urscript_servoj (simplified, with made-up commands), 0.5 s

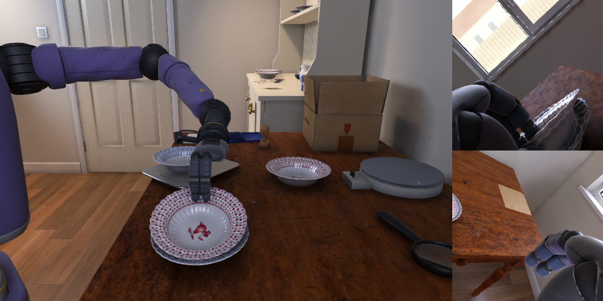R joints 141 1 -84 105 -88 96 -75, 407 74 291, 0 0 -100, 100 0 0, 83, tips 17 -11 104, 26 92 107, 7 92 107. L joints -60 103 52 91 -10 31 90, 583 400 72, 32 -33 -89, -63 62 -46, 0, tips 17 -35 102, 26 -49 104, 7 -49 104. Torso joints 192. Camera 1003 60 331, -69 66 -31, 69 72 0
right: servoj([2.4564, 0.0113, -1.4633, 1.8378, -1.5442, 1.6752, -1.3146])
right: rq_move(0)
right: set_thumb([0.017, -0.011, 0.104])
right: set_index([0.026, 0.092, 0.107])
right: set_middle([0.007, 0.092, 0.107])
left: servoj([-1.0391, 1.7907, 0.9096, 1.5811, -0.1704, 0.5422, 1.5723])
left: rq_move(255)
left: set_thumb([0.017, -0.035, 0.102])
left: set_index([0.026, -0.049, 0.104])
left: set_middle([0.007, -0.049, 0.104])
set_torso([0.192])

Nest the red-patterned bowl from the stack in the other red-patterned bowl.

right: servoj([2.4527, 0.0123, -1.4667, 1.8409, -1.5469, 1.6724, -1.3125])
left: servoj([-1.1754, 1.7659, 0.9211, 1.5365, 0.5434, 0.7539, 0.8963])
left: set_thumb([0.020, -0.059, 0.090])
left: set_index([0.026, -0.029, 0.093])
left: set_middle([0.007, -0.037, 0.099])
set_torso([0.194])
